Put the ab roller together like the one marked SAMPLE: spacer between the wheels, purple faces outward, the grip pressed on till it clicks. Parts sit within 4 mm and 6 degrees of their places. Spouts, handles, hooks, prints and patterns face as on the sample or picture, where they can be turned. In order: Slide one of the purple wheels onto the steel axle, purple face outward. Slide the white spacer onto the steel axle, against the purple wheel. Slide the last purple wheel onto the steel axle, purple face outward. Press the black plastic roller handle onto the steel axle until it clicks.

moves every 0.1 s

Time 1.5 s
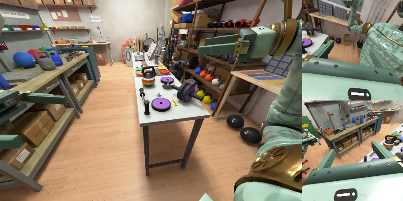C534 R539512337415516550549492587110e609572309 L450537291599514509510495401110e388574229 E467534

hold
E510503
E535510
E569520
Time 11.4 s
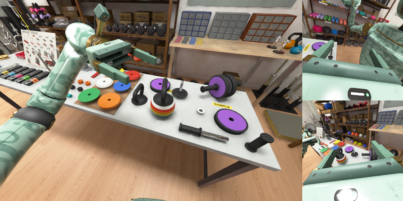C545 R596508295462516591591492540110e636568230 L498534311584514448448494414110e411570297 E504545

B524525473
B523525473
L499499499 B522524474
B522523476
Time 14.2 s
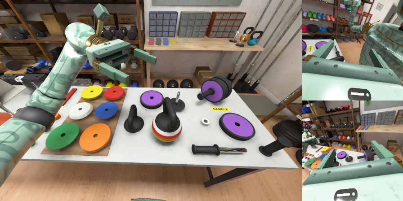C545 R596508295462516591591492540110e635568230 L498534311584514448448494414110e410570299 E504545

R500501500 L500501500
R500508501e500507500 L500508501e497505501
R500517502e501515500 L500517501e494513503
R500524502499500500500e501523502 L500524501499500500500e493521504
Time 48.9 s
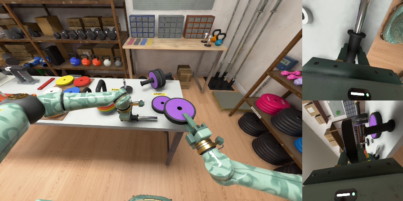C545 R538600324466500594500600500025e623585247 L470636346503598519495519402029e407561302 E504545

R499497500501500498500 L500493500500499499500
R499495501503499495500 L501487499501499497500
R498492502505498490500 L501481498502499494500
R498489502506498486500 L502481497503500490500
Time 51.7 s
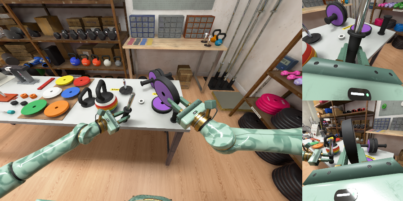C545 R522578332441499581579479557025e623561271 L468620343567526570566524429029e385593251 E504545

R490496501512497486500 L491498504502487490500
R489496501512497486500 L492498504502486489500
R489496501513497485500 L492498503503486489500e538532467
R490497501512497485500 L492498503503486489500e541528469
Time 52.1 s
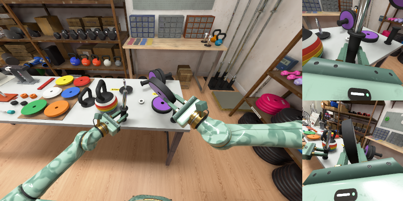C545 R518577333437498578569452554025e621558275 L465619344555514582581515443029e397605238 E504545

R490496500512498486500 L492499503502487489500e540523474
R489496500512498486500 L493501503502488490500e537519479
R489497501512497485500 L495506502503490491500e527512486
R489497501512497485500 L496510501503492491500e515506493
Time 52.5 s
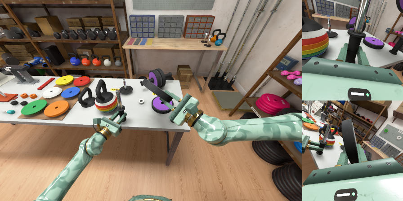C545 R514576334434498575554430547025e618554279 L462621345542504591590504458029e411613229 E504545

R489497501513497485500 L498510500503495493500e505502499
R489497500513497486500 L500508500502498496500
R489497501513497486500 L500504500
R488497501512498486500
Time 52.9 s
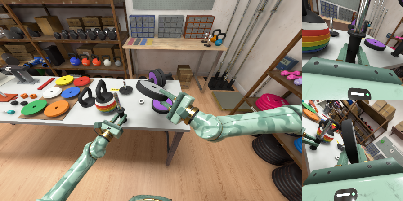C545 R509575334430499572536413534025e614549284 L462624345539500592592500461029e412613229 E504545

R486497501513498486500e486485514
R484498501513497486500
R483499501514497487500
R482499501514497487500
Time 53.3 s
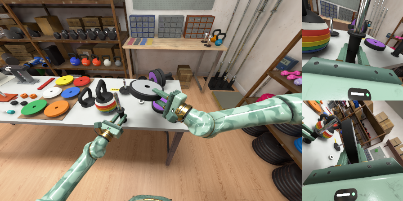C545 R502575335427500569517403517025e608544289 L462624345539500592592500461029e412613229 E504545

R483499501514497488500
R484498501512497489500
R488500500509498491500
R492499500506499494500
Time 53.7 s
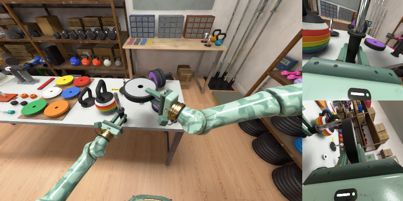C545 R496575335425500566501400502025e602540294 L462624345540500592592500460029e412613229 E504545

hold
R499499500502500499500
R500500499501500500500
hold
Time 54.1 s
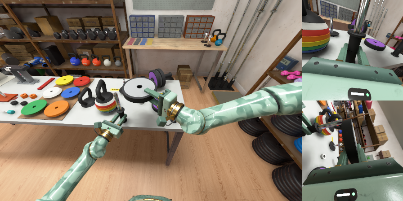C545 R496575335425500566500400500025e600539294 L462624345540500592592500460029e412613229 E504545

R499499499
R495499500 L501500500
R487499500 L501501501
R476499501 L501502501
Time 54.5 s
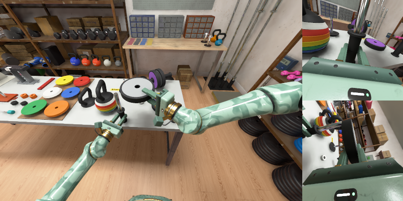C545 R492575336425500566500400500025e598540296 L462624346539500592592500461029e412613229 E504545

R467499501 L501503501
R462500501 L501504500
R462501501500500500500 L501504500
R464502500e466504510 L500503499
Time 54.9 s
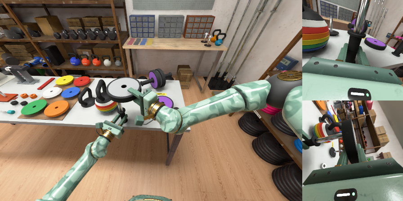C545 R477575337425501566500400500025e585542301 L462625346540500592592501461029e412613230 E504545

R468502500e468502508
R475502500e476503505 L500503499
R484502500
R493500500
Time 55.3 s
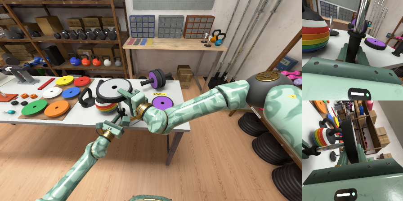C545 R468577337425501566499400500025e574544304 L462626346539500592592501461029e412613231 E504545

hold
hold
R500503500
R499507500500500500500
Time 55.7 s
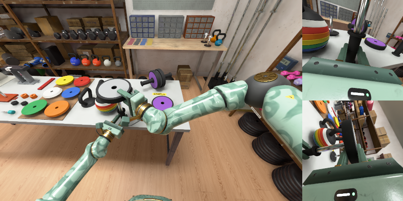C545 R467578337425501566500400500025e574545304 L462626346539500592592501461029e412613231 E504545

R499510500
R499513500
R500518500
R500523500
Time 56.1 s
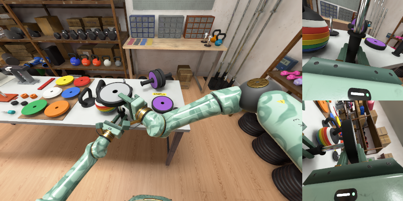C545 R467584337425501566499400500025e573549304 L462626346539500592592501461029e412613231 E504545

R500531500
R500538500
R500541500
R500539500
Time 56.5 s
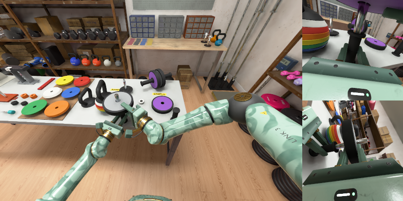C545 R467600337425500566500400500025e571560302 L462626346539500592592501461029e412613230 E504545

R500534500
R500526500
R500516500
R500508500
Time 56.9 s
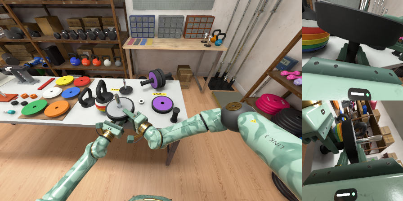C545 R467609337425501566499400500025e568568300 L462626346539500592592501461029e412613231 E504545

hold
R500500500
R500500500500500500500
hold
R500499500
hold
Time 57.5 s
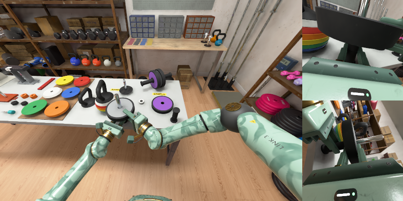C545 R467610337425501566499400501025e568568300 L462626346539500592592501461029e412613231 E504545

R500499500500500500514
hold
hold
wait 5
R500501501
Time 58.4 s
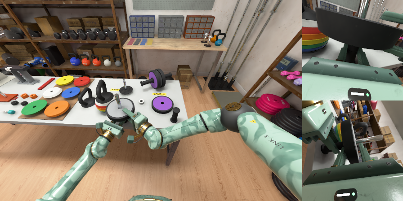C545 R467610337425501566499400501039e568568300 L462626346539500592592501461029e412613231 E504545

hold
hold
hold
R504499496
R510499491e509497501
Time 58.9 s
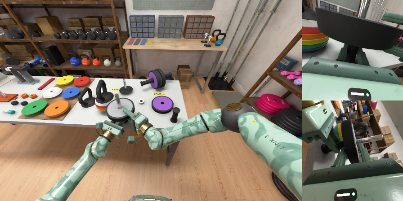C545 R468610336425501566499400501039e569568300 L462626346539500592592501461029e412613231 E504545

R518500485
R524500481499500500500
R525500484497502502500
R523500493494503504516
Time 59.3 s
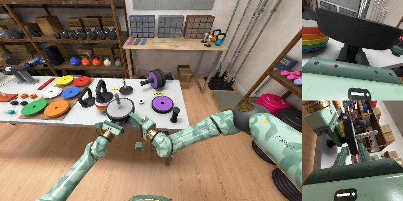C545 R477610329426502567501400504039e577567299 L462625346540500592592501460029e412613230 E504545

R519501505490505506500
R516501514487507507500
R514502518485508508500
R514502519484509508500
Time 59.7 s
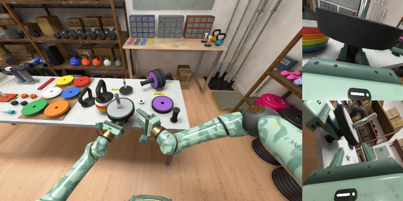C545 R484610335432508573512403522055e583568297 L462625346540500592592501460029e412613230 E504545

R514502519484509508500
R514502519484508508500
R514502518485508508500
R514502519485509508500e506494500
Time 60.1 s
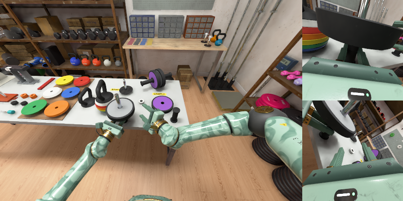C545 R490611343440518578527413541055e587568296 L462625346540500592592501460029e412613230 E504545

R513503518485509508500
R513502519485508508500
R512503518484508508500
R510504518484508508500
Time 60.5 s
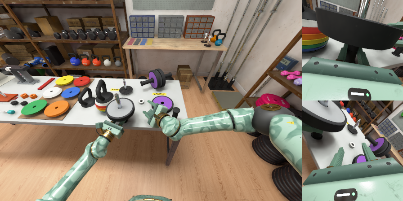C545 R495613350447530579542428555055e589566296 L462625346540500592592501460029e412613230 E504545

R504506518485509508500
R500508518485509508500
R496509518484508508500
R495510519484508508500
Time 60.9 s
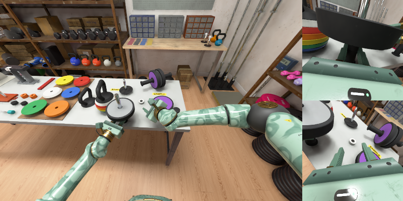C545 R495616358452541577557447563055e586564297 L462625346540500592592501460029e412613230 E504545

R494510518485508508500
R494510518485508507500
R495510518484508507500
R494509517484509508500
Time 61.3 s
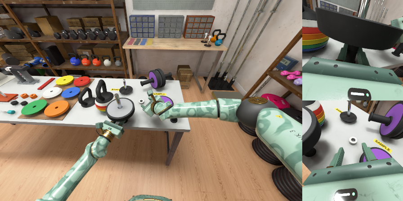C545 R493620366456553572569469565055e579563300 L462625346540500592592501460029e412613230 E504545

R494510517485509508500
R494510517485508508500
R495510516485508507500
R495508515486507507500
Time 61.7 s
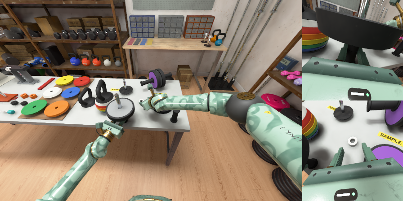C545 R490625373458563565579491560055e570560302 L462625346540500592592501460029e412613230 E504545

R496506511490505505500
R498503508494504503500
R499502503496502501500
R499501501
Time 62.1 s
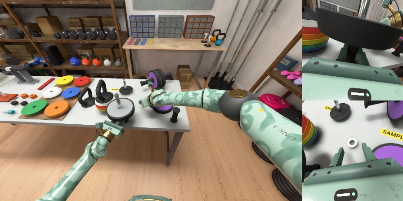C545 R489626376458567561582500557055e565558303 L462625346540500592592501460029e412613230 E504545

R500500500500500500500
hold
hold
hold
R497502503
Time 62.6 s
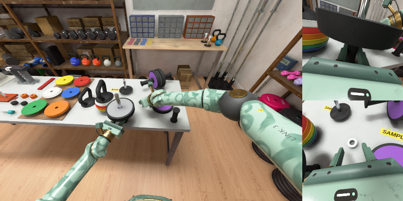C545 R489626376458567561582500557055e565558303 L462625346540500592592501460029e412613230 E504545

R494506507
R490512512
R487515515
R488515515
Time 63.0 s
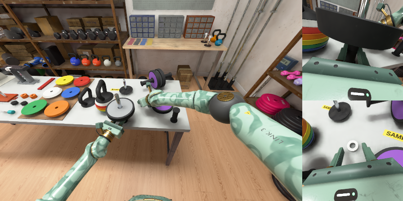C545 R485631380458567561582500557055e555560302 L462625346540500592592501460029e412613230 E504545

R490513512
R494510508
R497506504
R500503502
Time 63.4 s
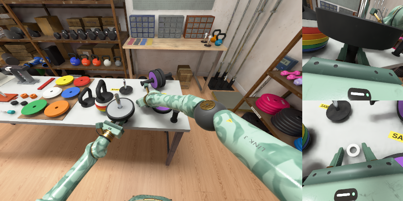C545 R483635384458567561582499557055e546565299 L462625346540500592592501460029e412613230 E504545

hold
hold
hold
R500500500500500500460
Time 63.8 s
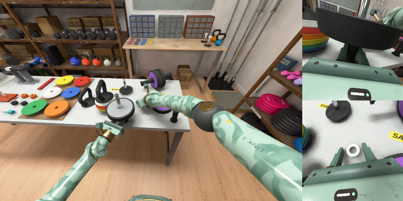C545 R483635384458567561582499557055e545566299 L462625346540500592592501460029e412613230 E504545

R500500500500500500460
R500500500500500500461
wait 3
R500492500
R499482500e512489506
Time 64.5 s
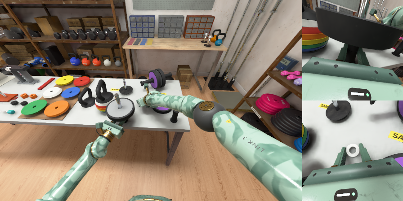C545 R483634384458567561582499557039e546565299 L462625346540500592592501460029e412613230 E504545

R499467499e519478510
R500455498e522468512
R500447497
R499445496
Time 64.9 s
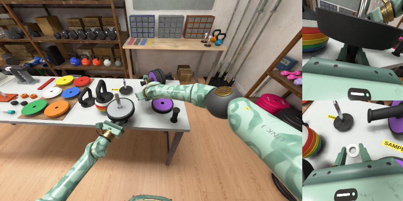C545 R483618383458567561582499557039e554553303 L462625346540500592592501460029e412613230 E504545

R498445494
R498447489
R497454479
R496461469e518464498
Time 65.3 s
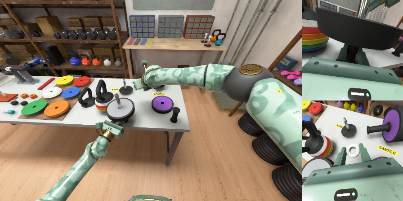C545 R482596378458567561582499557039e562538305 L462625346540500592592501460029e412613230 E504545

R495466460
R495470455
R495472454
R495475457
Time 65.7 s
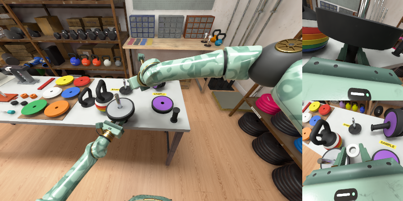C545 R480583361458567562582499557039e568525303 L462625346540500592592501460029e412613231 E504545

R496481467
R498488479
R499495489
hold
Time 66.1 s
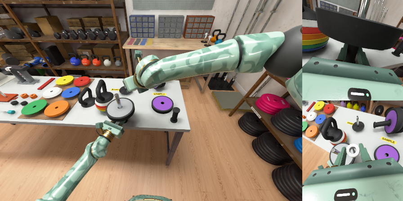C545 R479577351458567561582499557039e570520302 L462625346540500592592501460029e412613231 E504545

hold
hold
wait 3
R495500498
R488501496
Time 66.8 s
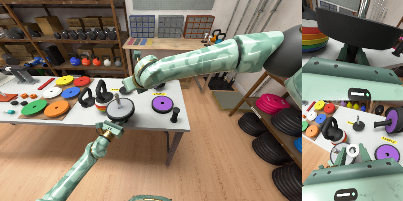C545 R478577350458567561582499557039e569520302 L462625346540500592592501461029e412613230 E504545

R479502494
R471503492
R467505490
R467505490
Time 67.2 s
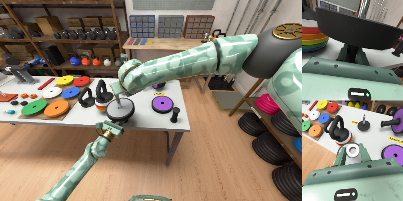C545 R466579347458567561582499557039e559521302 L462625346540500592592501460029e412613230 E504545

R474507492
R482509494
R492516497
R497523499
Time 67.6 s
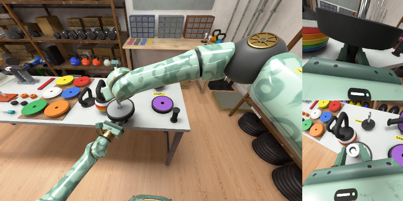C545 R459584345458567561582499557039e551524302 L462625346540500592592501460029e412613230 E504545

R500534500
R500540500
R500538500
R501531500
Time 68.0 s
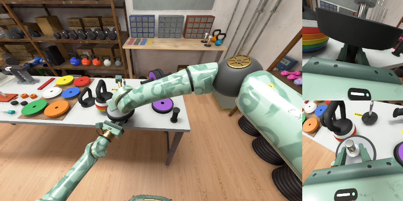C545 R459599345458567561582499557039e549534303 L462625346540500592592501460029e412613230 E504545

R501520500
R501510500
R500503500
R500501500
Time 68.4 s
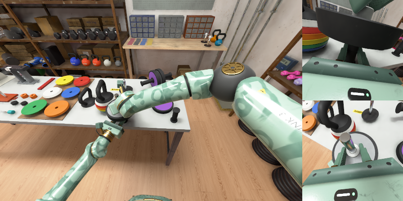C545 R459603345458567561582499557039e549538304 L462625346540500592592501460029e412613230 E504545

hold
hold
R500500500500500500515
hold
hold
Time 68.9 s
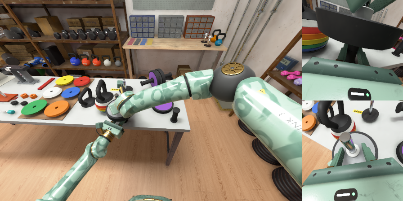C545 R460604345458567561582499557054e549538304 L462625346540500592592501460029e412613230 E504545

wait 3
R503495495
R508490489
R516483484500501500500
R522481482500504501504
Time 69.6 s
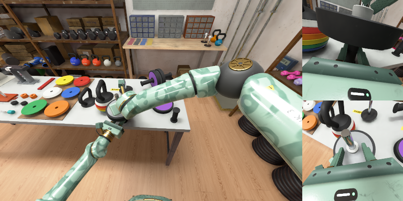C545 R463600341458567561582499557054e553535304 L462625346540500592592501460029e412613230 E504545

R529486490499508503500
R535493500498513504500
R538499510497516505500
R539502514497518506500
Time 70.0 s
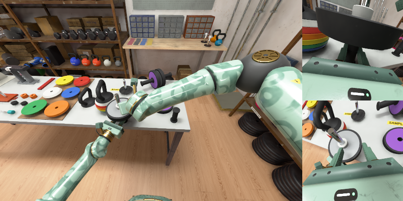C545 R476596340465566566590505543058e563532304 L462625346540500592592501460029e412613230 E504545

R538505517498518506500e521502499
R536507519498518506500
R531512523497518506500
R527517526497519506500
